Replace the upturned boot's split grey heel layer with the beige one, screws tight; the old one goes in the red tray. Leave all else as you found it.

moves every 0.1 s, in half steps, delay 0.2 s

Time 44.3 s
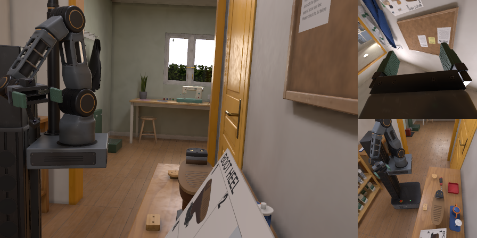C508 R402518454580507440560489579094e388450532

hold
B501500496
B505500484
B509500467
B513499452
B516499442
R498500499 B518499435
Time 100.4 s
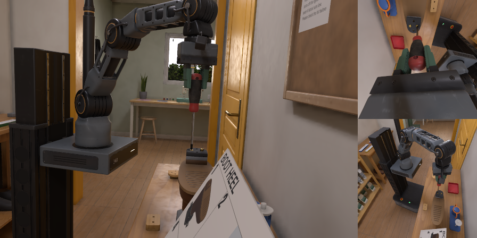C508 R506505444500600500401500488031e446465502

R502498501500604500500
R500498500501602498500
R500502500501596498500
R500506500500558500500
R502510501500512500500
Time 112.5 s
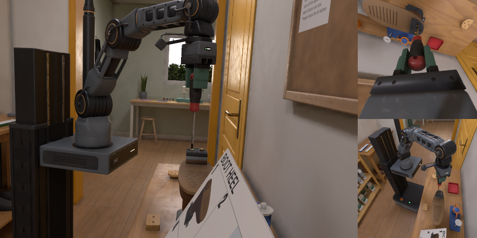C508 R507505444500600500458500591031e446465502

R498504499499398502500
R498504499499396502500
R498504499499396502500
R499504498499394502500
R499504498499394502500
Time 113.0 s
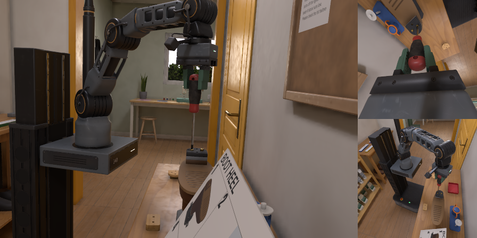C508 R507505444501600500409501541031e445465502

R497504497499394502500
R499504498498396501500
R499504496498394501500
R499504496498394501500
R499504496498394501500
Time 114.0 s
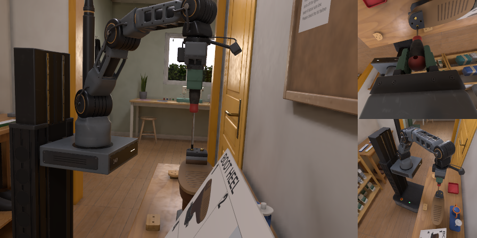C508 R506505444500600501501501400031e446465502

R503504497498394499500
R502504499498396499500
R502504499498394499500
R502504499498392499500
R504504499498394499500
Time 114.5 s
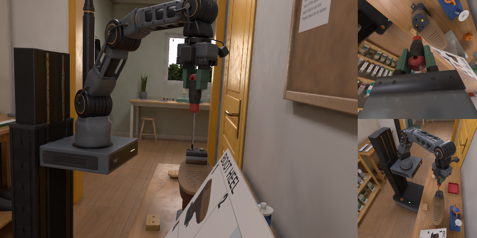C508 R506505443500600501584501446031e446466501

R504504499498394499500
R504504501500400500500
R502504501500438500500
hold
hold
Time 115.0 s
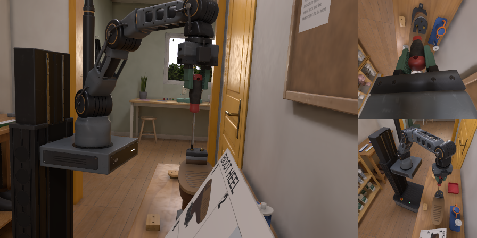C508 R507505443500600500591500541031e446466501

hold
R502498499500498500500
R502492499500506500500
R500492500501544498500
R498496499501582498500
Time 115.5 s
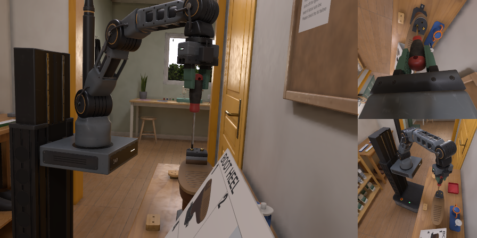C508 R507505443499600500588501548031e447466501

R496498499500600500500
R499500498500604500500
R498500499501604498500
R498500499501604498500
R498500501500602500500
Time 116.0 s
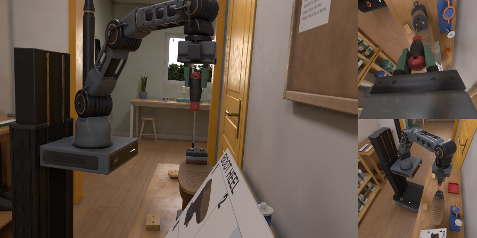C508 R507504443500600500595500468031e446466501

R499498502500604500500
R499498502501602498500
R498500499501602498500
R498500499502602501500
R499500502502606501500
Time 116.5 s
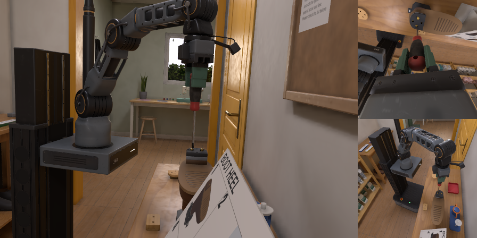C508 R506504443500600500525500403031e446465502

R499500502501604498500
R499498502501602498500
R499498502500602500500
R501500502500604500500
R501500502501604498500
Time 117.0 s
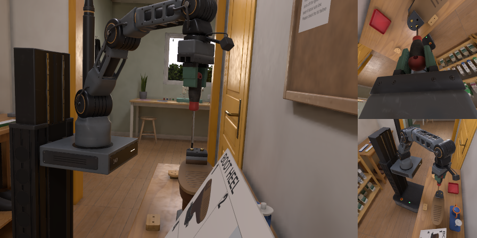C508 R506504444500600500432500427031e446465502

R499498502501602498500
R500500500500602500500
R502500501500604500500
R504500501501604498500
R502498501501606498500
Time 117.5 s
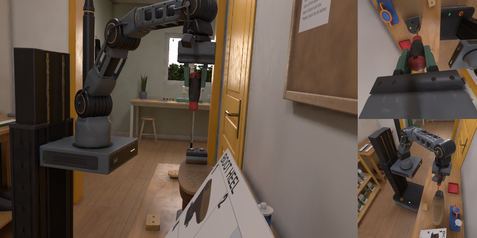C508 R506504444500600500402500517031e446465502

R502500501501604498500
R502502501500594500500
R500506500500558500500
R500510500500512500500
R498508499500458500500
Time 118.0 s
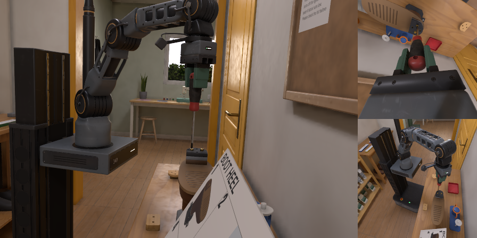C508 R507504444500600500455500589031e446465502

R498504499499416502500
R498504499499398502500
R498504499499394502500
R498504499499396502500
R499504498499396502500
